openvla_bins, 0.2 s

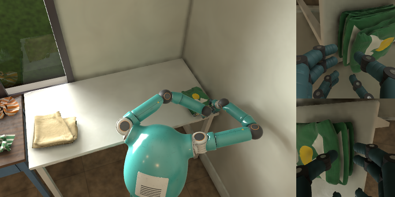R 485 64 1937, -12 13 98, 38 92 -7, 24, tips 0 -21 145, 12 20 146, -12 20 147. L 407 94 1909, 8 4 100, -38 -92 7, 26, tips 0 22 146, 12 -21 147, -12 -21 147. Base. Camera 1608, 4 -65 -76

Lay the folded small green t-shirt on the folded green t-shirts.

128 127 125 127 128 128 97 128 117 128 128 139 128 128 140 128 126 128 123 127 127 128 100 128 139 128 128 117 128 128 117 128 128 128 128
